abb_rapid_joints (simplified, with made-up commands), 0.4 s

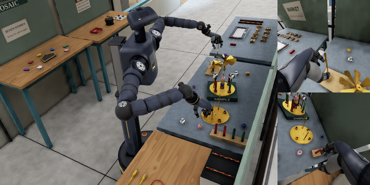R joints 45 85 -42 121 86 -58 5, 461 -330 186, 0 0 -100, 87 50 0, 32, tips 15 23 125, 24 70 125, 6 70 125, -10 41 66, -21 39 60. L joints 61 94 -71 92 95 -35 38, 521 547 169, 26 -41 -87, -85 -52 -1, 24, tips 15 -20 125, 15 -74 125, 6 -44 74, -10 -40 66, -21 -39 60. Torso joints 724. Base. Camera 503 -1385 1103, -28 76 -58, 96 27 -11
T_ROB_R: MoveAbsJ [45.1,84.7,-41.6,120.7,85.6,-58.2,5.0], v10, fine, tool0;
T_ROB_R: g_MoveTo 31.9;
T_ROB_R: Set_thumb [15.0,23.3,124.7];
T_ROB_R: Set_index [23.6,69.9,125.5];
T_ROB_R: Set_middle [6.0,70.4,125.3];
T_ROB_R: Set_ring [-9.6,40.5,66.4];
T_ROB_R: Set_little [-21.3,38.7,59.6];
T_ROB_L: MoveAbsJ [61.2,93.9,-70.6,92.1,95.0,-34.6,37.8], v10, fine, tool0;
T_ROB_L: g_MoveTo 23.8;
T_ROB_L: Set_thumb [15.3,-20.0,124.5];
T_ROB_L: Set_index [14.9,-73.8,125.1];
T_ROB_L: Set_middle [5.8,-43.7,74.3];
T_ROB_L: Set_ring [-9.9,-39.9,65.7];
T_ROB_L: Set_little [-21.0,-38.7,59.6];
Set_torso [723.8];
Set_base [0.0,0.0,0.0];

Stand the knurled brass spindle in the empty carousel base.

T_ROB_R: MoveAbsJ [45.1,84.8,-41.6,120.8,85.6,-58.1,5.0], v10, fine, tool0;
T_ROB_R: g_MoveTo 32.0;
T_ROB_R: Set_thumb [14.9,23.6,124.6];
T_ROB_R: Set_index [23.8,69.7,125.7];
T_ROB_R: Set_middle [6.0,70.6,125.4];
T_ROB_R: Set_ring [-9.6,40.8,66.4];
T_ROB_R: Set_little [-21.1,38.6,59.5];
T_ROB_L: MoveAbsJ [53.9,90.3,-76.6,90.3,90.3,-20.4,44.4], v300, fine, tool0;
T_ROB_L: g_MoveTo 23.3;
T_ROB_L: Set_thumb [15.3,-20.2,124.5];
T_ROB_L: Set_index [14.6,-73.8,125.0];
T_ROB_L: Set_middle [5.7,-43.7,74.2];
T_ROB_L: Set_ring [-10.0,-40.7,65.6];
T_ROB_L: Set_little [-21.3,-38.6,60.2];
